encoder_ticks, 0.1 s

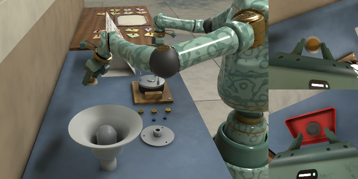R joints 49 37 -35 80 92 -123 43, 537 -340 51, 0 0 -100, -35 94 -1, 75. L joints 85 52 -81 88 85 -70 -130, 641 304 172, 52 -9 -85, -17 -98 0, 56. Torso joints 311. Base. Camera 86 1215 688, 32 -82 -47, -93 -36 -1
2608,2474,1647,2957,3096,648,2533,75,3010,2636,1126,3050,3020,1250,565,56,311,0,0,2048

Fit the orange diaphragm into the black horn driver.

2647,2500,1634,2995,3181,579,2602,75,3009,2636,1115,3173,2999,1214,645,53,311,0,0,2048
